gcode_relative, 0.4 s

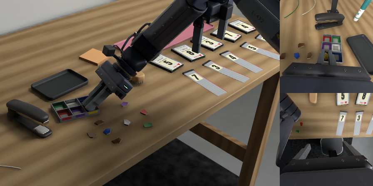R 438 83 197, 0 0 -100, 0 -100 0, 110. L 621 348 24, 28 69 -67, 93 -37 0, 12. Camera -101 1061 720, 52 -67 -54, -76 -65 7

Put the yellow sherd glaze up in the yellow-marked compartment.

T2 G91 G1 X0.1 Y0.0 Z-0.9 A0.0 B0.0 C0.0 S16.7
